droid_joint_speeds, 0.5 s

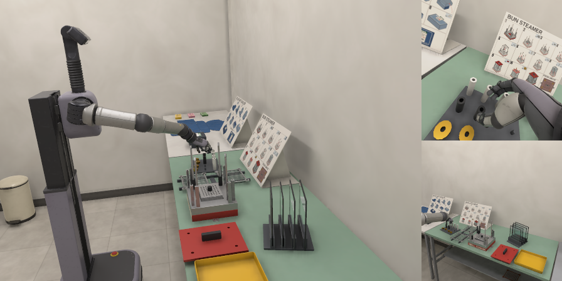R joints 76 7 76 56 -134 -40 102, 654 83 865, 12 41 -90, 96 -29 -1, 38, tips 12 14 105, 20 65 105, 5 64 105, -8 34 55. Torso joints 824. Base. Camera 409 -1777 1503, 15 94 -29, 98 -17 -6

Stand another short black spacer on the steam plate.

[-0.03, -0.02, -0.02, -0.06, -0.03, 0.05, 0.02, 0.55, 0.000, 0.005, 0.000, -0.001, -0.005, 0.000, -0.002, -0.004, 0.000, 0.000, 0.000, 0.000, 0.000, 0.000, 0.000, 0.000]
